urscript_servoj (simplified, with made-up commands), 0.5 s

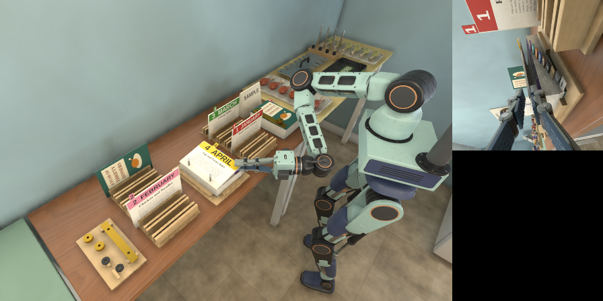R joints 29 105 46 134 146 100 12, 477 232 66, 96 27 -10, -6 -15 -99, 13. Torso joints 430. Base. Camera 317 851 744, 24 -68 -69, -94 -35 2
servoj([0.5038, 1.8361, 0.8053, 2.3377, 2.5478, 1.7475, 0.2020])
rq_move(231)
set_torso([0.430])
set_base([0.000, 0.000, 0.0000])

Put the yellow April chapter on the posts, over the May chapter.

servoj([0.5209, 1.7685, 0.7161, 2.4453, 2.4869, 1.7806, 0.1506])
set_base([0.000, 0.000, -0.0001])
